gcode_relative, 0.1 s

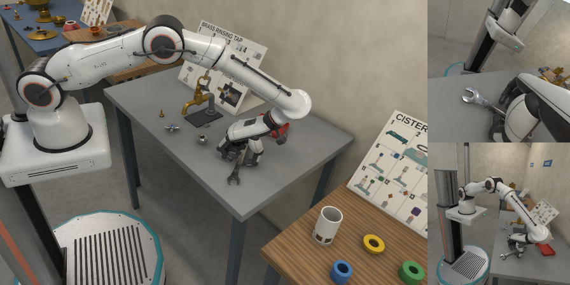R 594 -151 844, -4 2 -100, -81 59 5, 16, tips 24 40 155, 24 93 157, 9 61 106, -14 57 94, -31 55 85. Base. Camera 223 -875 1570, 28 73 -62, 94 -33 4

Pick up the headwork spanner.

G91 G1 X0.0 Y0.0 Z0.0 A0.0 B0.0 C0.0 S15.8
